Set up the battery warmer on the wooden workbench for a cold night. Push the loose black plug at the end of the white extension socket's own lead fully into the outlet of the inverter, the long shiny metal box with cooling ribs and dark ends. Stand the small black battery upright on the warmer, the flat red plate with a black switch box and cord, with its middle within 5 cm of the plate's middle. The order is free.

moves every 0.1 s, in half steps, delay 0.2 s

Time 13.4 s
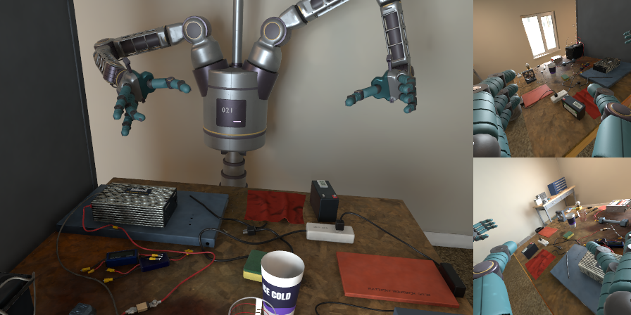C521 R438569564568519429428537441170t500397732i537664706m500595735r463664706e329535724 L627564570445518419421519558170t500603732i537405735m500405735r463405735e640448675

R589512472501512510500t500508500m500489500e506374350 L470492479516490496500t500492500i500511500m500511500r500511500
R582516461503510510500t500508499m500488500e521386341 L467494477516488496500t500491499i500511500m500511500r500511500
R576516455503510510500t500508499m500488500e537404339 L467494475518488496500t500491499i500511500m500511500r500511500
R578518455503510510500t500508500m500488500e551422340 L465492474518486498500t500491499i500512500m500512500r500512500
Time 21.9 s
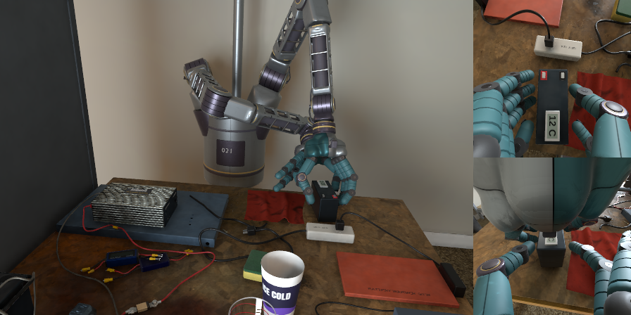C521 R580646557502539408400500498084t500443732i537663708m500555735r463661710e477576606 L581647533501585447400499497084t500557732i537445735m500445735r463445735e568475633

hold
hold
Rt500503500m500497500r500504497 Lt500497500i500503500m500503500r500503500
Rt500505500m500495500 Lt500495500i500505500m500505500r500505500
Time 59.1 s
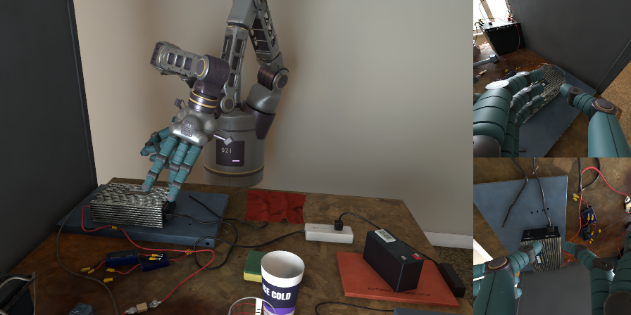C521 R455616503469595496481490402050t500459732i537665706m500538735r463664707e431534606 L423612549429541442437500577039t500535732i537468734m500468734r463467734e510474638

L502498504
hold
hold
hold
hold
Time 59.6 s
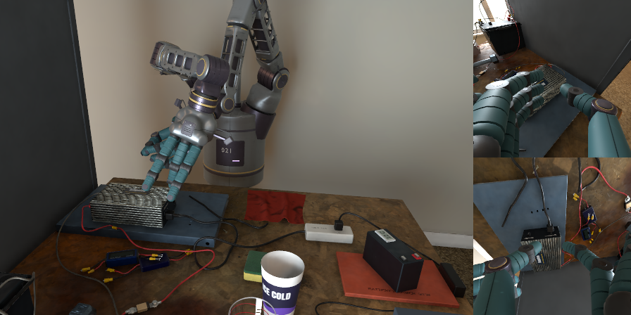C521 R455616503469595496481490402050t500459732i537665706m500538735r463664707e430534606 L424612549429541442437500577039t500535732i537468734m500468734r463467734e510474638

hold
hold
hold
hold
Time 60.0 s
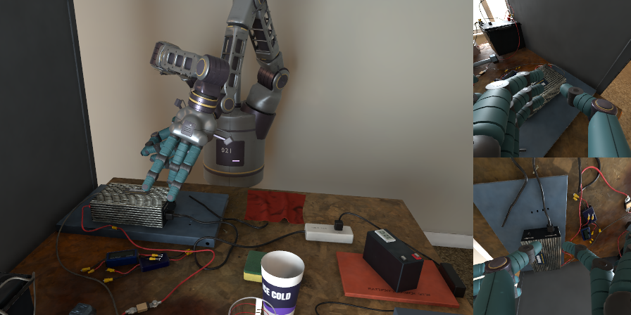C521 R455616503469595496481490402050t500459732i537665706m500538735r463664707e430534606 L424613549429541442437500577039t500535732i537468734m500468734r463467734e510474638

hold
hold
hold
hold
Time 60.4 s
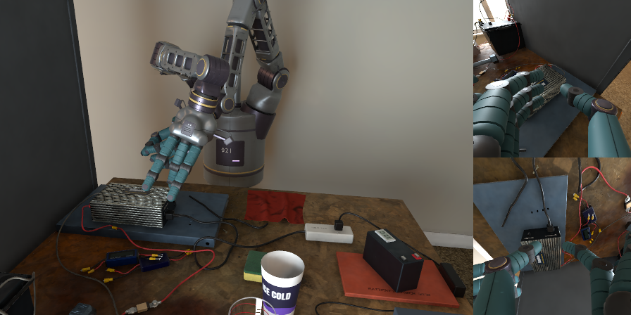C521 R455616503469595496481490402050t500459732i537665706m500538735r463664707e430534606 L424613549429541442437500577039t500535732i537468734m500468734r463467734e510474638

done
